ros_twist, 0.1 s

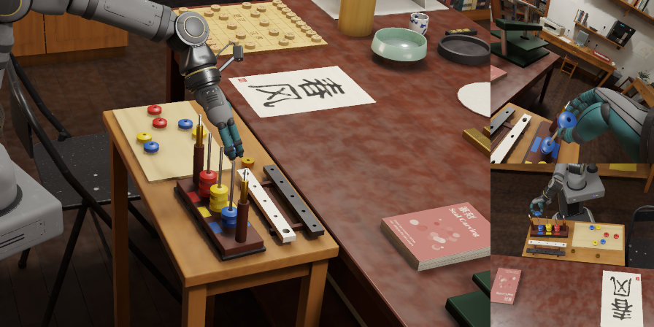R 392 -328 198, 28 -17 -94, -52 -85 0, 29, tips 12 19 105, 20 60 106, 5 61 105. Base. Camera -472 -1236 944, 60 60 -53, 74 -67 6

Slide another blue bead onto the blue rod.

twist: {linear: {x: 0.000, y: 0.000, z: 0.000}, angular: {x: 0.00, y: 0.00, z: 0.00}}
gripper: {position: 0.027}
thumb: {thumb_x: 0.000, thumb_y: 0.000, thumb_z: 0.000}
index: {index_x: 0.000, index_y: 0.000, index_z: 0.000}
middle: {middle_x: 0.000, middle_y: 0.000, middle_z: 0.000}
cmd_vel: {linear: {x: 0.000, y: 0.000}, angular: {z: 0.00}}
